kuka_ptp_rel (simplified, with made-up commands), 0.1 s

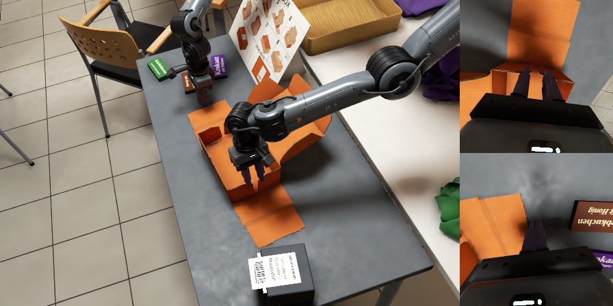R joints 42 53 -68 75 -60 -23 -65, 470 -408 27, 9 -2 -100, -25 -97 0, 0. L joints 44 -13 -32 37 -31 -83 -42, 575 -13 80, 5 16 -99, 97 -26 1, 28. Torso joints 510. Base. Camera 959 528 1052, -32 -53 -79, -77 63 -11

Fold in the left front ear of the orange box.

R: GRIP(5.0)
L: GRIP(30.0)
